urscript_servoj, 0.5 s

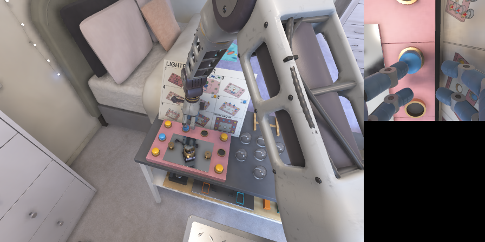R joints -32 51 98 0 31 33, 738 309 71, 0 0 -100, 100 -1 0, 38, tips 18 -26 147, 18 28 147, -18 22 146, -18 -22 146. Torso joints 485. Base. Camera 247 211 672, 62 18 -76, 28 -96 0
servoj([-0.5580, 0.8856, 1.7071, -0.0027, 0.5481, 0.5715])
rq_move(178)
set_thumb([0.018, -0.026, 0.147])
set_index([0.018, 0.028, 0.147])
set_middle([-0.018, 0.022, 0.146])
set_ring([-0.018, -0.022, 0.146])
set_torso([0.485])
set_base([0.000, 0.000, 0.0000])

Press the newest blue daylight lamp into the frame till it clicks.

servoj([-0.5538, 0.9288, 1.6883, -0.0031, 0.5235, 0.5665])
rq_move(183)
set_index([0.018, 0.026, 0.147])
set_middle([-0.018, 0.025, 0.146])
set_ring([-0.018, -0.025, 0.146])
set_base([0.000, 0.000, 0.0001])
